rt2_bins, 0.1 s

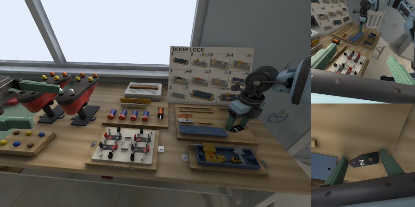R 515 -419 28, 0 0 -100, 11 -99 0, 69. L 495 168 250, 1 -96 -26, -100 -1 1, 110. Base. Camera 242 -19 398, 79 -18 -59, -22 -98 0

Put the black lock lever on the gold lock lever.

0 128 128 128 128 128 128 188 128 128 128 128 128 128 0 128 128 128
